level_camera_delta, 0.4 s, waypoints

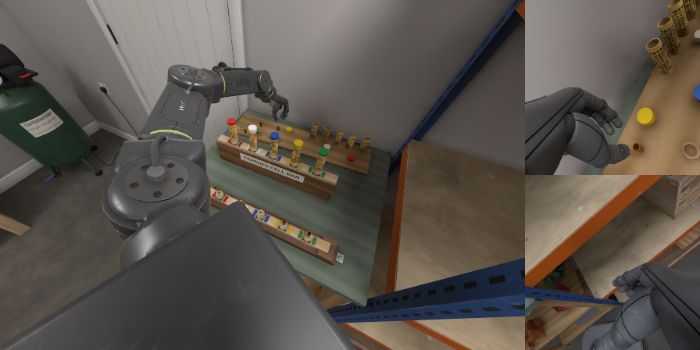R 366 488 -213, -63 48 61, 74 62 28, 81, tips 13 -10 103, 18 89 104, 3 90 105, -11 90 102, -24 88 86. L 70 514 690, 0 100 -1, -81 0 -59, 20, tips 13 -23 105, 20 -56 106, 5 -56 105, -9 -34 55, -18 -33 50. Base. Head 53 53. Camera 593, 0 80 60, 100 0 0

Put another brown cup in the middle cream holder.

R500500500 L498548501500499500500t500500500i500501500m500500500r500500500l500500500 B500500500
